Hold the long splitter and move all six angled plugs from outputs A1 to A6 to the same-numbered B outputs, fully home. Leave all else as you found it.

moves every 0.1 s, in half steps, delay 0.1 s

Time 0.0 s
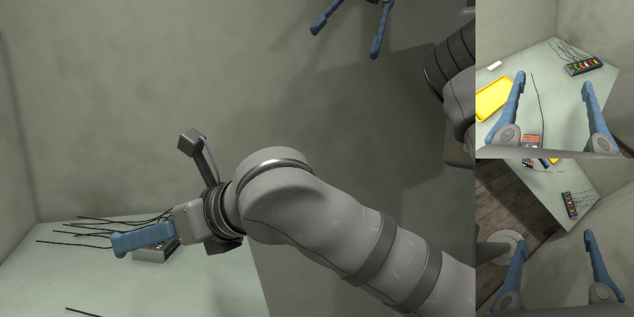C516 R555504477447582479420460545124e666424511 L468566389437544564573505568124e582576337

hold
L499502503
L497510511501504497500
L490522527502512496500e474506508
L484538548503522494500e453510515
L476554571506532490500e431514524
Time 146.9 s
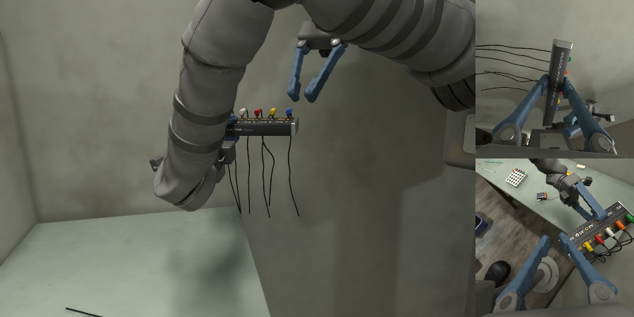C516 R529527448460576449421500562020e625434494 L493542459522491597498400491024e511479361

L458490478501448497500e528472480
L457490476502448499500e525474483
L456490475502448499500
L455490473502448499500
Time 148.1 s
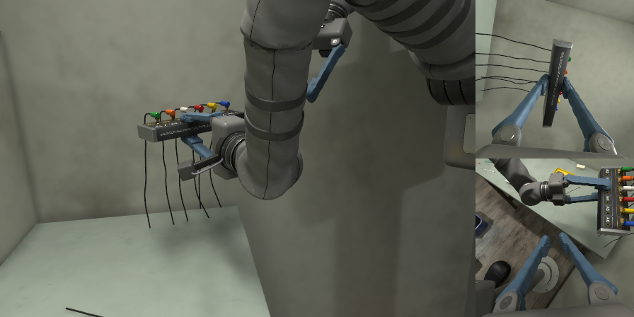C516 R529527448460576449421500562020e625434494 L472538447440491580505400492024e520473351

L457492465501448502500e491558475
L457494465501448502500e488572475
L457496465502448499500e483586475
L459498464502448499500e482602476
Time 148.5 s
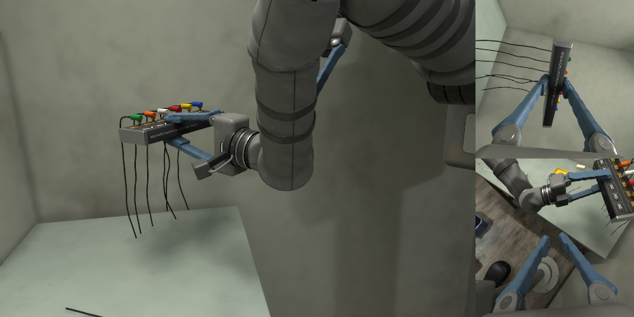C516 R529527448460576449421500562020e625434494 L465537441420491559507400494024e519480348

L460498465500448500500e479618480
L461500464501448502500e479638487
L460500465501448502500e480656493
L462502466502448503500e482674505
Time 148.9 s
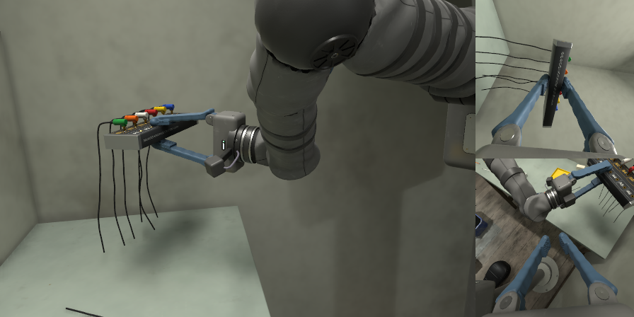C516 R529527448460576449421500562020e625434494 L459538436406492534507400497024e517496344

L463504468501448502500e489684520
L465506467501448502500e493688536
L467508466501450502500e498676549
L472508472502452503500e501658562
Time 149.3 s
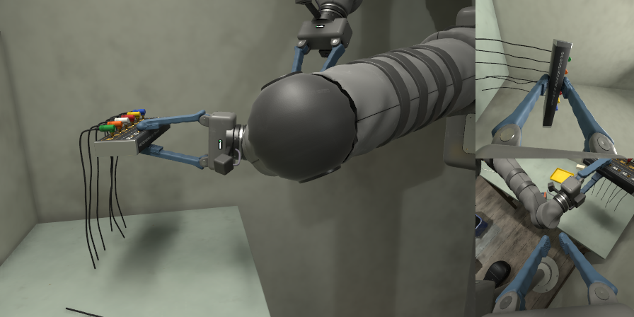C516 R529527448460576449421500562020e625434494 L453539431401492507508400499024e515523345

L476510479502458503500e501634566
L481510483502464503500e502610564
L486508487501470502500e502584556
L490506490501476502500e502562547
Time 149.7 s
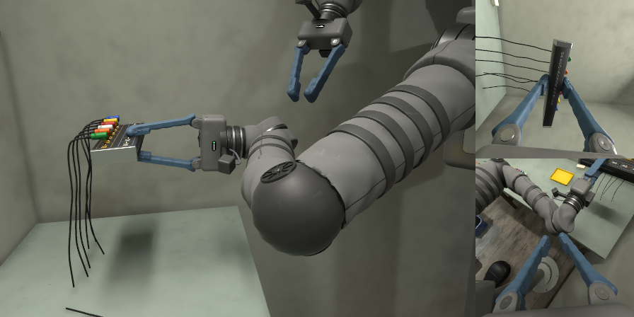C516 R529527448460576449421500562020e625434494 L449541427402492483508400501024e515545354

L493504492501482502500
L494502494501488502500
L498500497
hold
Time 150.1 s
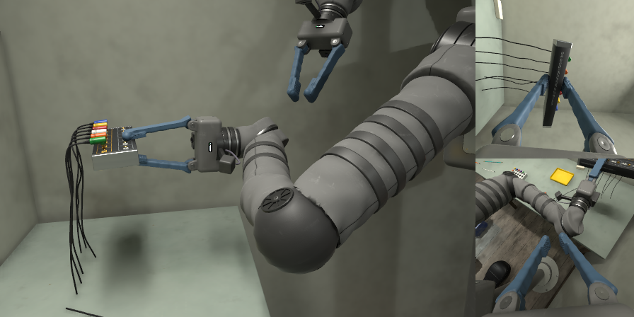C516 R529527448460576449421500562020e625434494 L447542425404492472508400502024e515554360

L500498500499498503500
hold
L500498500500500504500
hold
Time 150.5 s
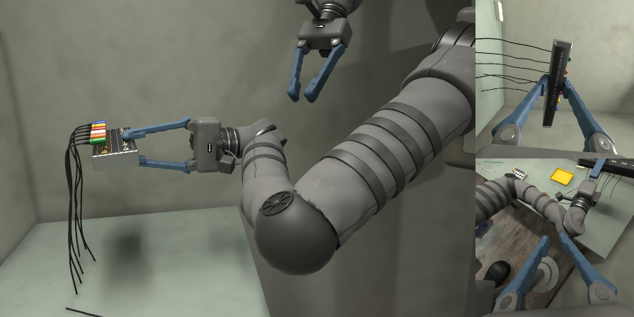C516 R529527448460576449421500562020e625434494 L447542425405492470508400502024e515555361

hold
hold
L504502500
L509508504501498502500
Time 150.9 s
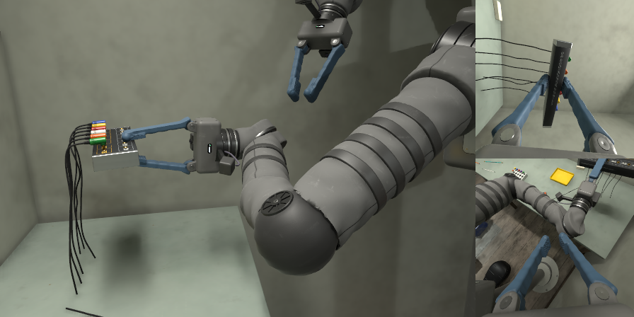C516 R529527448460576449421500562020e625434494 L447542425405491471509400502024e515554361

L520520507501496502500
L530530513
L543546519500494500500
L555556524499494503500
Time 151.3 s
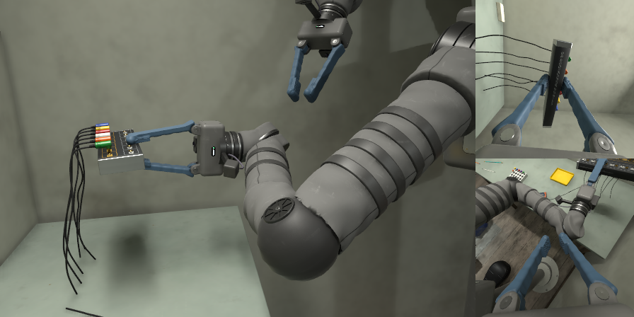C516 R529527448460576449421500562020e625434494 L449544426405491469509400502024e517558363

L565566530499492503500
L574572534499492503500
L581574537500490500500e566598559
L583576540500490500500e581602565
